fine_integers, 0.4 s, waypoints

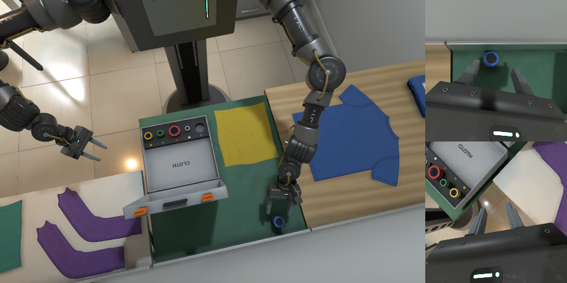R 416 -422 144, 29 41 -87, 82 -57 0, 42. L 782 204 80, 66 -21 -72, -29 -96 1, 69. Base. Camera 731 -36 1008, -29 6 -96, 22 97 -1
41584,-42239,14411,-25041,-13072,-6692,4172,78151,20415,7985,27766,-4042,11229,6945,0,0,0

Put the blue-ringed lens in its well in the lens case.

41534,-42212,14468,-25034,-13074,-6699,4172,82474,20370,7248,28420,-2197,11737,6945,-14,0,4
